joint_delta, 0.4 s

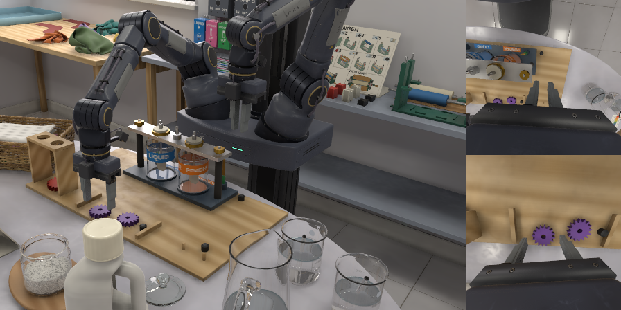R joints -18 70 -7 54 -14 61 14, 619 -44 780, 0 0 -100, -14 99 0, 66. L joints -15 9 -3 112 -21 64 22, 376 198 972, 0 0 -100, 0 100 0, 17. Torso joints 462. Base. Camera 1292 821 1385, -75 -52 -41, -59 81 5

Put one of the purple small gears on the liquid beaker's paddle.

R508518502495502487498500 L500500500500499500501500 B500500500
